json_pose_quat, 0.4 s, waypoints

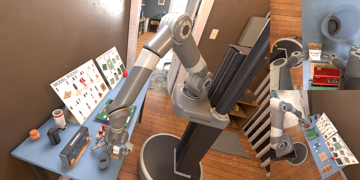R 415 393 21, 0 0 -100, 100 3 0, 32, tips 0 -29 158, 30 116 164, 0 26 159, -30 118 163. Base. Camera 283 764 672, 16 -82 -55, -96 -26 11
{"arm": {"position": [0.415, 0.393, 0.021], "rotation": [0.001, 0.695, 0.719, 0.000], "gripper": 0.032, "thumb": [0.000, -0.029, 0.158], "index": [0.030, 0.116, 0.164], "middle": [0.000, 0.026, 0.159], "ring": [-0.030, 0.118, 0.163]}, "base": [0.000, 0.000, 0.000]}

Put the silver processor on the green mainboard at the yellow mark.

{"arm": {"position": [0.415, 0.393, 0.024], "gripper": 0.017, "thumb": [0.000, -0.025, 0.156], "index": [0.030, 0.109, 0.169], "middle": [0.000, 0.020, 0.157], "ring": [-0.030, 0.105, 0.172]}}
